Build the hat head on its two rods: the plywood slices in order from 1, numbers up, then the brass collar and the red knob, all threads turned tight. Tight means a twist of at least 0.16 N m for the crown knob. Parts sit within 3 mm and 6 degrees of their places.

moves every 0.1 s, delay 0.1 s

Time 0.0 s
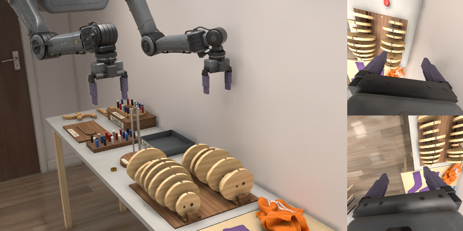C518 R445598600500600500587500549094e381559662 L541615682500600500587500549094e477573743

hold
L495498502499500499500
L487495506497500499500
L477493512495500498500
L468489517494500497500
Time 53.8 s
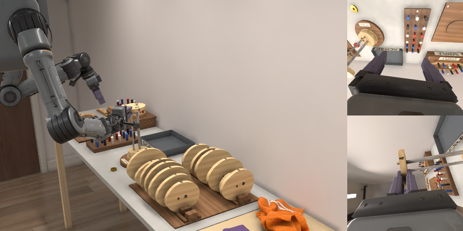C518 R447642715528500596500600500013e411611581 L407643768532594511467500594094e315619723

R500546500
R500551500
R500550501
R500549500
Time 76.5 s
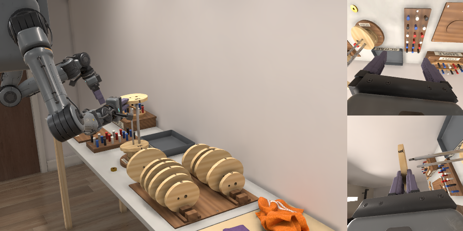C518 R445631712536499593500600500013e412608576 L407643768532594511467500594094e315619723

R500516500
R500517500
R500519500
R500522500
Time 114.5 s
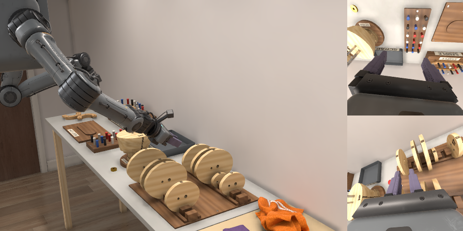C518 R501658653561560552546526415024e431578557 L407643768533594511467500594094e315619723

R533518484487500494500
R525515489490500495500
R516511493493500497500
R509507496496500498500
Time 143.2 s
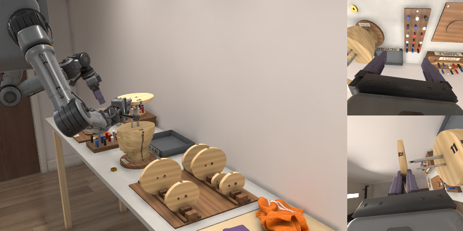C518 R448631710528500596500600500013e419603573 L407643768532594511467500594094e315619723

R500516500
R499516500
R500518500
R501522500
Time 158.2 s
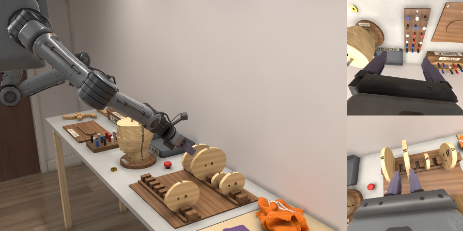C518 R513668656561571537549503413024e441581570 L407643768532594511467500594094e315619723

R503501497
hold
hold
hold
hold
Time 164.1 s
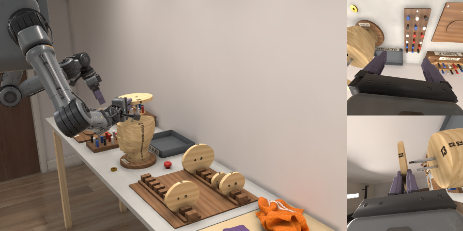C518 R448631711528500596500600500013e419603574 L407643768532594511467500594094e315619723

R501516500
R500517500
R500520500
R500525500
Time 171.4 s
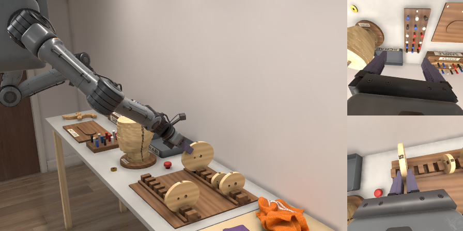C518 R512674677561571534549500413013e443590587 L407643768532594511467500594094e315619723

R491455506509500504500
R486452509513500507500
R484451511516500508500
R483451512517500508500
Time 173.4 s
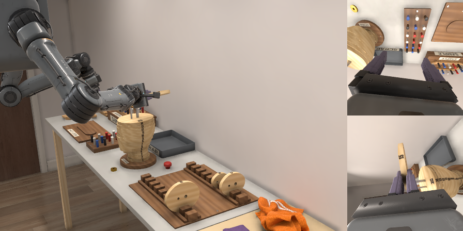C518 R469621702529522593515595472013e428590565 L407643768532594511467500594094e315619723

R467511519515500507500
R467513518512500506500
R474511514509500505500
R483508509506500503500
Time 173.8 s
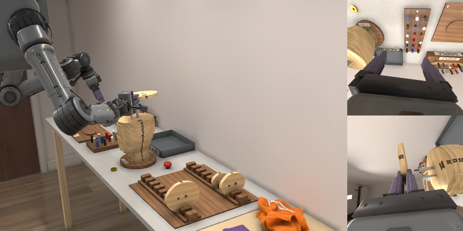C518 R454626709528505596504600494013e419601571 L407643768532594511467500594094e315619723

R491505505503500501500
R495502503502500501500
hold
hold
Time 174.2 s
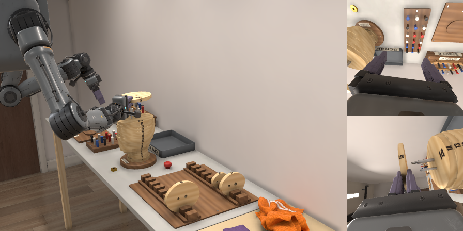C518 R449628712528500596500600500013e415605574 L407643768532594511467500594094e315619723

R500500500
hold
R500501500
R499506501
R499511502
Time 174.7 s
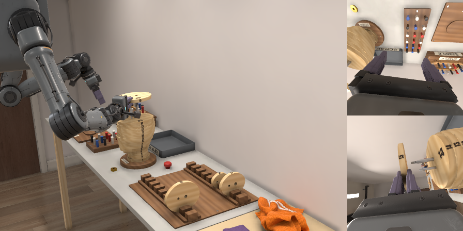C518 R449629712528500596500600500013e415605574 L407643768532594511467500594094e315619723

R499514502501501499500
R499514501
R500515500500500500500
R501515500
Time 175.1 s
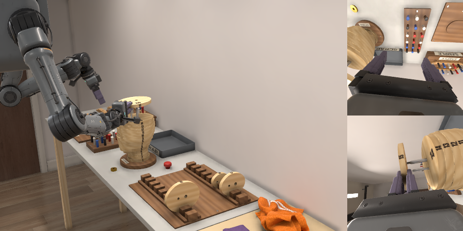C518 R448635712528499596500600500013e414607576 L407643768532594511467500594094e315619723

R501515500
R500517500e500503506
R500520500
R501517501500500500511
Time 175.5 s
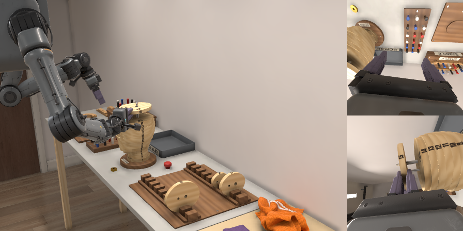C518 R448643712528500596500600500013e413609578 L407643768532594511467500594094e315619723

R500512500
R500506500
hold
hold
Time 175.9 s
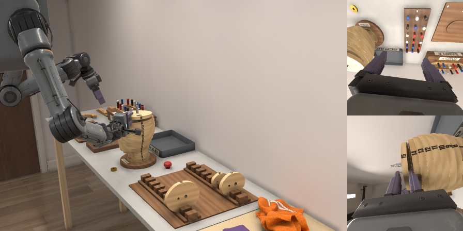C518 R448647712528500596500600500024e412610580 L407643768532594511467500594094e315619723

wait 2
R498500496
R496500490
R494500483
R494500477
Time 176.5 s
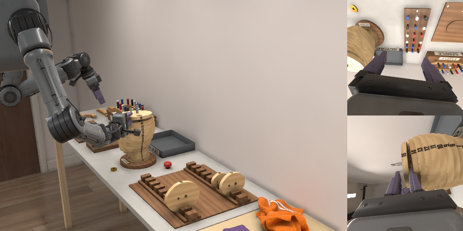C518 R447647709528500596500600500024e412609578 L407643768532594511467500594094e315619723

R496501471497500498500
R499502466493500496500
R504503461489500495500
R509504456486500493500
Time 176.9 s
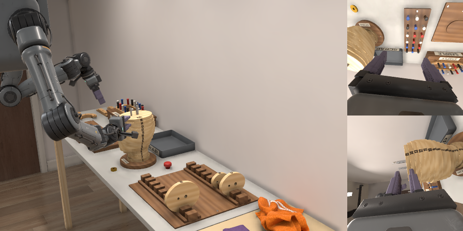C518 R447647696528506596504600493024e411604568 L407643768532594511467500594094e315619723

R513505453484500492500
R514506453483500491500
R514507454483500491500
R515509454483499491500
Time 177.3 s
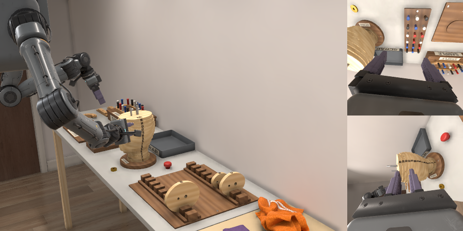C518 R453650676531525592517594469024e414589554 L407643768533594511467500594094e315619723

R516510454483499491500
R517510454483500492500
R518510455483500492500
R519511456483500491500
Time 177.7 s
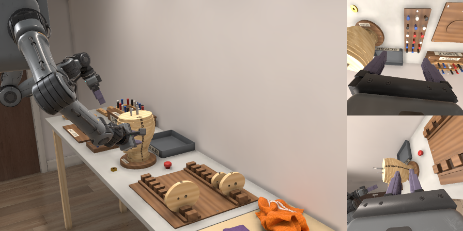C518 R461654655534543584529580447024e415575545 L407643768532594511467500594094e315619723

R519511456483500491500
R518511455483500491500
R519511455483500491500
R519512455483500492500
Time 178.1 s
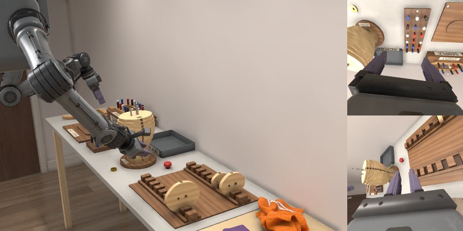C518 R469659636542557571540558429024e415565541 L407643768532594511467500594094e315619723

R519514455483501492500
R518515456483500491500
R517516456483500491500
R517517457483500491500
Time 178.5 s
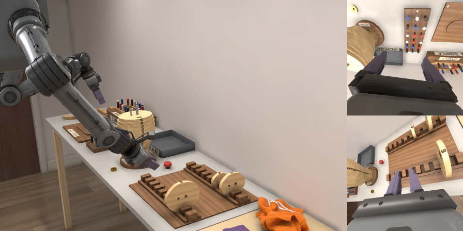C518 R478665617550567555547533418024e415560539 L407643768532594511467500594094e315619723

R517518458483500492500
R515517462485500493500
R511513472489501494500
R507510481492501496500
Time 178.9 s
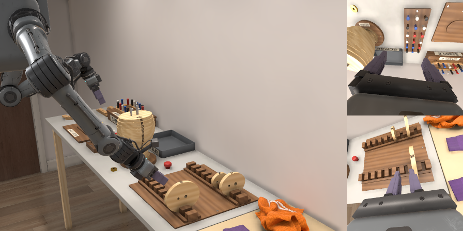C518 R486672599559571539549507413024e415561539 L407643768532594511467500594094e315619723

R504506489495500498500
R503503494497500499500
hold
R500501500
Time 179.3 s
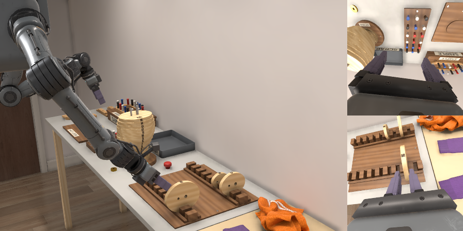C518 R488674595562571534549500413024e415563540 L407643768532594511467500594094e315619723

hold
hold
R506507503
R513514506501500500500e507516509
R515516508
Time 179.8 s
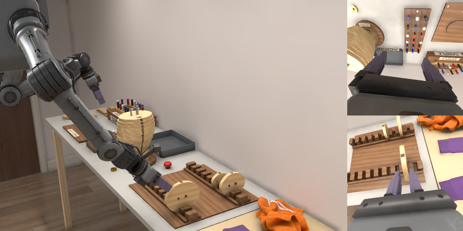C518 R490677596561571534549500413024e415565540 L407643767532594511467500594094e315619723

R513513507
R506508503
hold
hold
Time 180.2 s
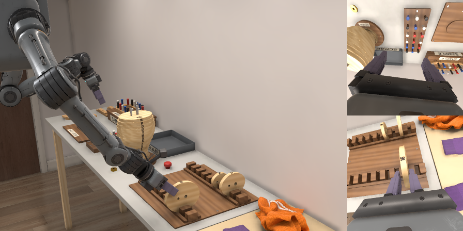C518 R494681598562571535549500413024e417571544 L407643768532594511467500594094e315619723

R500499500500501500476
R500500500
R500500500500500500500
hold
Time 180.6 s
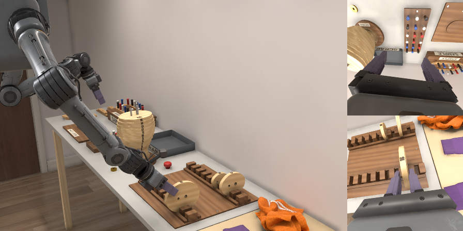C518 R494681598562571534548500412019e417571544 L407643768532594511467500594094e315619723

hold
hold
R500498500
R500490500
R501479500
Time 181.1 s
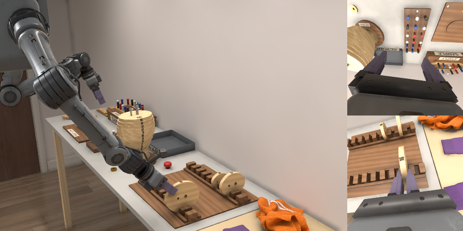C518 R494681598562571534548500413013e417571544 L407643768532594511467500594094e315619723

R500466502501500500500
R499456504504500502500
R496451511508500504500
R494450519512499506500
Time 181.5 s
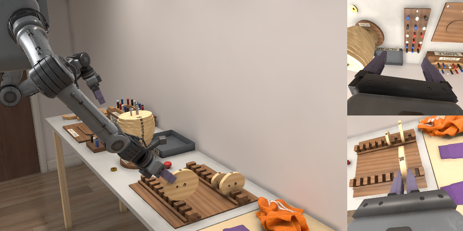C518 R493667599561571536548503412013e416560540 L407643768532594511467500594094e315619723

R491453527515499507500
R489458533516500508500
R486465540517500508500
R485471544517500508500
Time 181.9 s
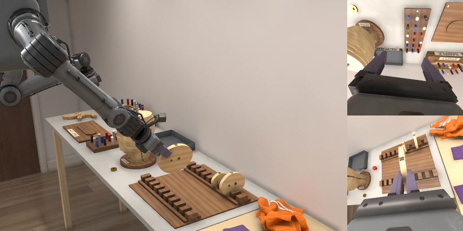C518 R489647610553569550547526415013e415546536 L407643768532594511467500594094e315619723

R484478547517500508500
R483484550517500508500
R482488552517500508500
R481489553517500509500
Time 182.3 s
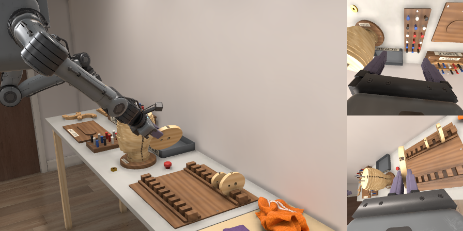C518 R481637630544560566541552425013e415547537 L407643768532594511467500594094e315619723

R481489552517500509500
R482488552517500508500
R482488552516500508500
R482488552516500508500e508532514
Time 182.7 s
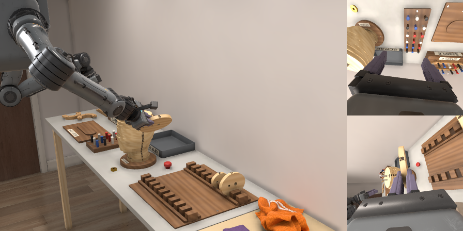C518 R472632653537548580532574441013e418558540 L407643768532594511467500594094e315619723

R482488552517500508500e509533517
R482488551517500508500
R482488551517500508500
R482489551517500508500
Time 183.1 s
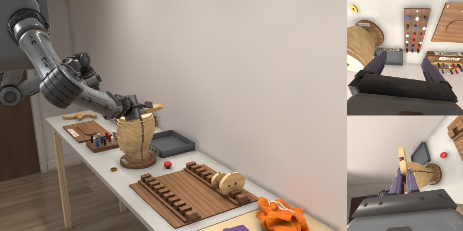C518 R464627676531531590521590461013e421573547 L407643768532594511467500594094e315619723

R482492551517500508500
R482497550516500508500
R484503546514500507500
R486508541512500506500
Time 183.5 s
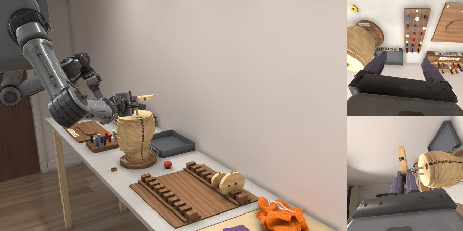C518 R455624698528512595508598485013e420592561 L407643768532594511467500594094e315619723

R489510530509500505500
R493508519506500503500
R496505510503500501500
R498503505502500501500
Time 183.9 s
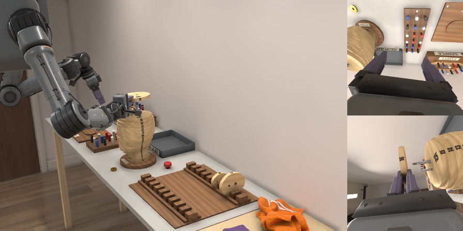C518 R450628712528501596500600499013e417604573 L407643768532594511467500594094e315619723

R500501502
hold
hold
hold
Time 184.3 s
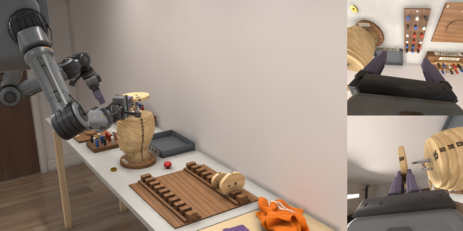C518 R449628713528500596499600500013e416605575 L407643768532594511467500594094e315619723

R499506501500500499500
R498513502
R498516501
R500516500
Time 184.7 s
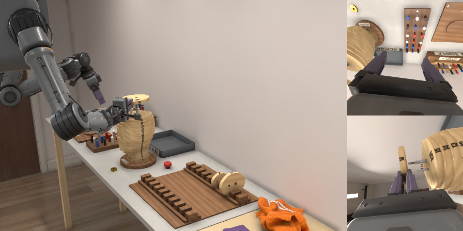C518 R449632714528500596500600500013e416606576 L407643768532594511467500594094e315619723

R500516500
R500516500
R500517500
R500516500500500500511
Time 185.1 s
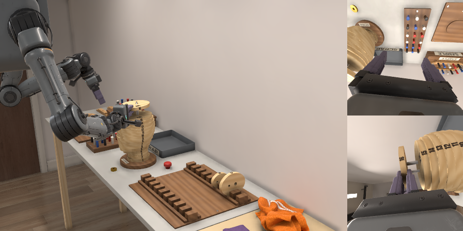C518 R449639713528499596501600501013e414608578 L407643768532594511467500594094e315619723

R500511501
R500505500
R500502500
hold
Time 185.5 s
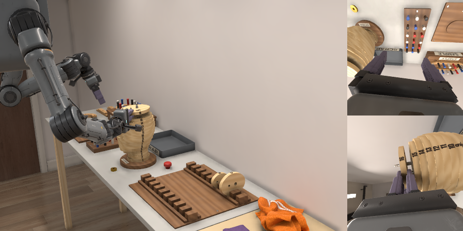C518 R449643713528500596500600500014e413609580 L407643768532594511467500594094e315619723

hold
hold
R500500500
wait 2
R499500496
R497500491
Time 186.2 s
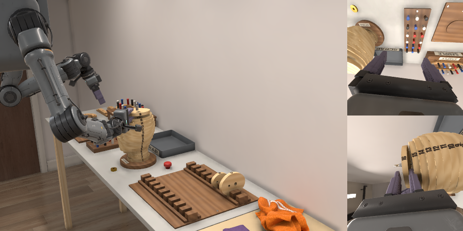C518 R449643713528500596500600500024e413609580 L407643768532594511467500594094e315619723

R495500484
R494500479499500500500
R498502472497500498500
R504506465493500497500
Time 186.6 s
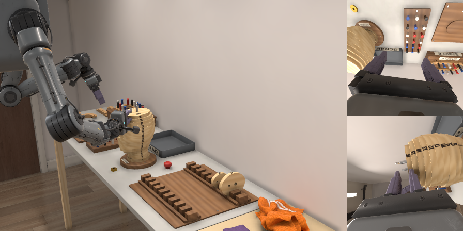C518 R447644706528501596501600499024e412607574 L407643768532594511467500594094e315619723

R513510459488500495500e510474470
R520513455485499493500
R525514454484499492500
R527515455483499492500
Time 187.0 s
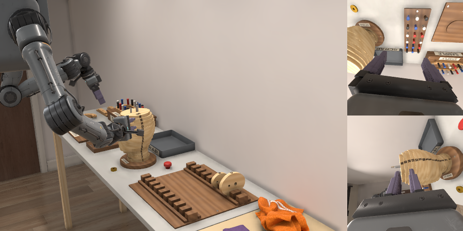C518 R454648687528516595510598481024e416596562 L407643768533594511467500594094e315619723

R530516458482499492500
R533516460482499492500
R536517463483499492500
R538517465483499492500
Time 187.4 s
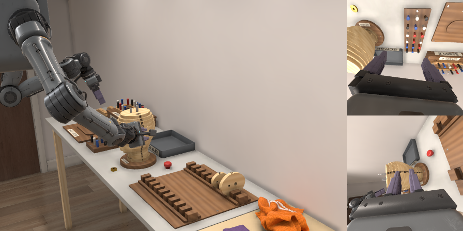C518 R468655669530536588523587456024e420585554 L407643768533594511467500594094e315619723

R541518468482500492500
R544518470482500492500
R546518471483499492500
R547518472483499493500
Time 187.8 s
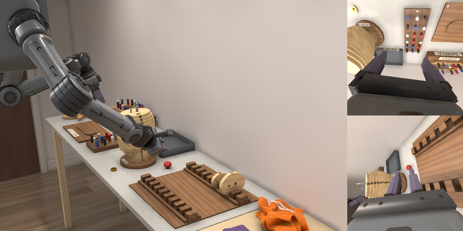C518 R487663656535553577534569436024e425580554 L407643768532594511467500594094e315619724

R546518473482500493500
R546517473482500492500
R545516472482499492500
R544514470482499492500
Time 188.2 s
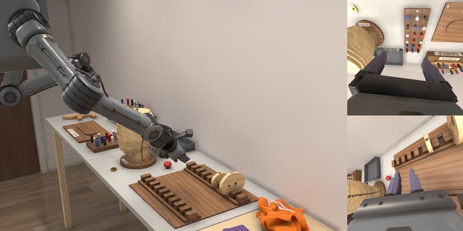C518 R508671644542567562542546422024e432580559 L407643768532594511467500594094e315619724

R543513470483500492500
R542512470483500492500
R539510471483499493500
R535508473484499493500
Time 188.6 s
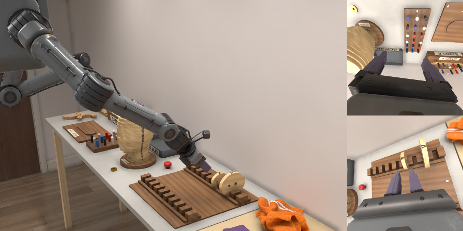C518 R527676632551574544547519414024e438581567 L407643768532594511467500594094e315619724

R527506479488500494500
R517504486492500496500
R509502492
R506501496498501499500
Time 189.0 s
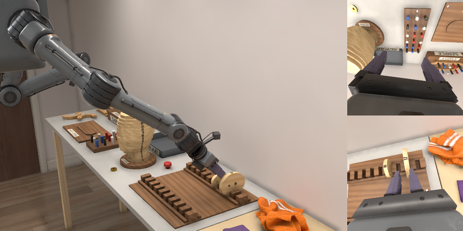C518 R538679624556576533549501413024e443582574 L407643768532594511467500594094e315619724

hold
R500500500
hold
hold
R505508503500499500500
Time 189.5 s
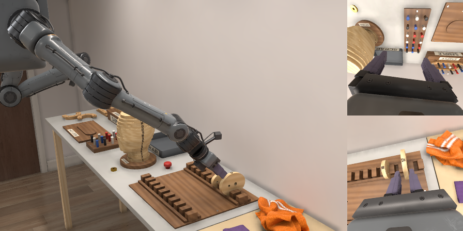C518 R539679623557576531548500412024e443582575 L407643768532594511467500594094e315619724

R510515505
R512516508
R510513506
R506508502
